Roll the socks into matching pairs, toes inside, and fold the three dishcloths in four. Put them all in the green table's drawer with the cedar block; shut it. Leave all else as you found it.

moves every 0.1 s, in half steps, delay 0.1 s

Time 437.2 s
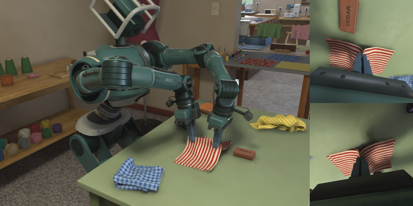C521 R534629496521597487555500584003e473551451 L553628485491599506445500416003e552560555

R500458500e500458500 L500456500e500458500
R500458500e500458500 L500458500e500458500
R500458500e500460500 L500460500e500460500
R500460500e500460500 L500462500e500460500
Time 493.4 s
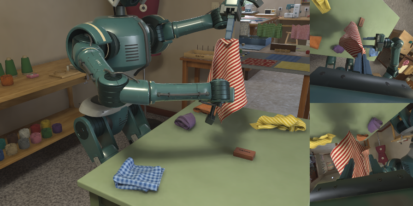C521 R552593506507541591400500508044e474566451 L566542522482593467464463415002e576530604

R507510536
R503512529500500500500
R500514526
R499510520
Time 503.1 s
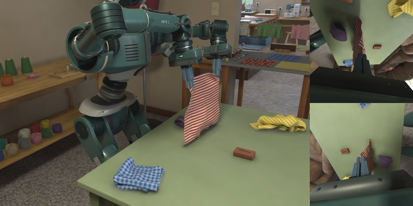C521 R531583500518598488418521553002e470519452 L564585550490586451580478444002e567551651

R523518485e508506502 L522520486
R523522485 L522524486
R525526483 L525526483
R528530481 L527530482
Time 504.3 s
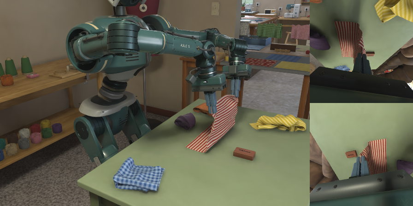C521 R551603488517598489418521553002e480531454 L583605537489586451580478444002e573559638

R538534475501502502500 L533532478503498501500
R541534475501500502500 L535534477502500503500
R543536474503500501500 L537536476502500503500
R542536472503500501500 L537534476502500503500e508508461
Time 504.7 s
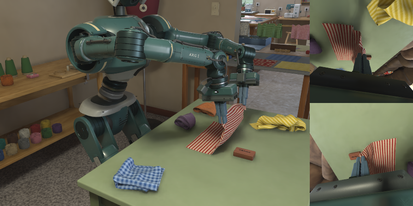C521 R559611482515598490418518554002e485537456 L591612532488587452580481444002e574563630

R540534474502500503500 L535532477
R537530476 L532528479501500502500
R530526480501500502500 L526524485502498503500
R522520486501500502500 L521518488502498503500
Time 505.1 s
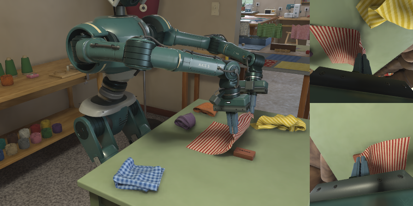C521 R567617477513599491417516554002e490543459 L597618528486587454581483443002e575565623

R515512490502500503500 L513512491
R507504496 L505504497501500502500
L502500499
hold
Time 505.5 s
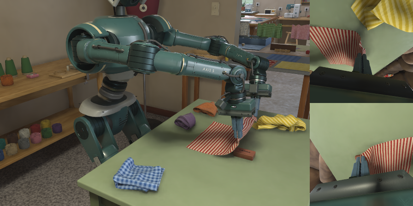C521 R568619476511599492417514554002e492545461 L599620527485588454581485443002e576565620

L500500500
hold
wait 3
R488500508499502498500e491486494 L490500507501500497500
R473498518498502497500 L480500513502500496500
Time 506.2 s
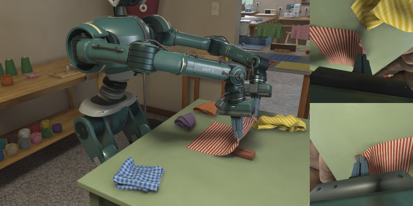C521 R568619476512599492417514554002e491544461 L599620527485588454581485443002e576565621

R460496526498500497500 L472500519502500496500
R454498528498500497500 L467498519502500496500
R451498530498500497500 L465500523502498496500
R452496532498500497500 L465500523504498495500
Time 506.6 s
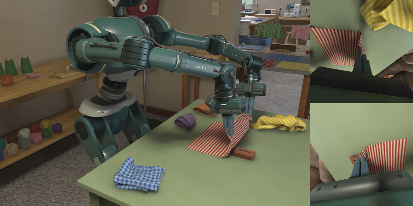C521 R560618481515598490418518554002e486541456 L593620531488589456581483443002e575564627

R453498531498500497500 L465500523
R457500529498500497500 L466500520502500496500
R461506524497500495500e485484491 L470506520502500492500
R466512520494500492500e488488493 L471508517501498487500
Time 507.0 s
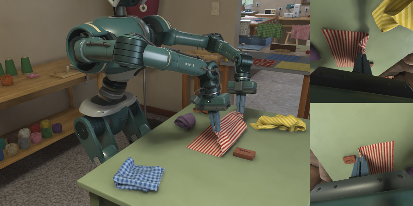C521 R550618488518598488418521553002e482538453 L585620535492590457580481444002e574563633

R469518518493500490500 L475514517500498486500
R472524519493500490500 L476518514500498486500
R473528518493502490500 L477522515500498486500
R474528515493502490500 L477520513500498486500
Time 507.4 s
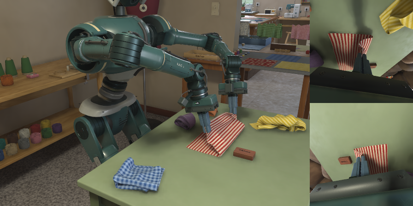C521 R544622492525595484420530552002e481539453 L580623539502590457579472445002e572564637

R474530515493500490500 L478522514500498486500
R474530515493500490500 L478524514498498487500
R475532517492500491500 L478524514498498487500
R477532515491500489500 L478524514498498487500
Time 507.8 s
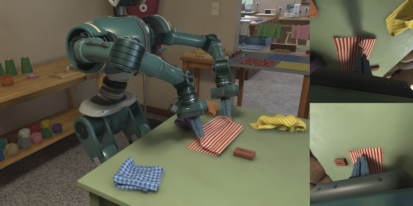C521 R538628495532592479423539551002e481543453 L575628542512589457576464446002e571566640

R482526512491500489500 L484518513497498485500
R487518506493500490500 L490512507498498487500
R494508502 L495506503499498491500
hold
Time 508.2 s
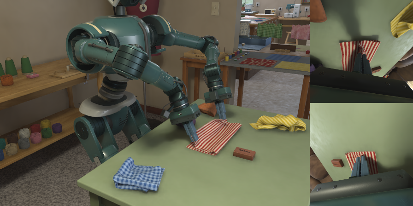C521 R535633497539588475426547548002e482547453 L572631544521587456573456448002e569568641

R500500500
hold
hold
hold
R497500502498500497500 L497498502497500495500
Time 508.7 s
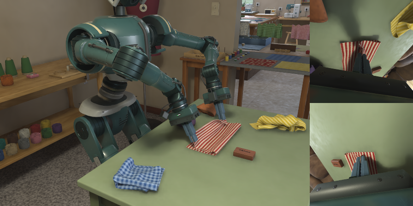C521 R535633497539588475426547548002e482547453 L572631544522587456573455448002e569569641

R493500504496500493500 L492498506492500488500
R491500504494500492500 L488498508491500487500
R493500504494500492534 L492498506491500487534
R495500503 L495498503494500492500
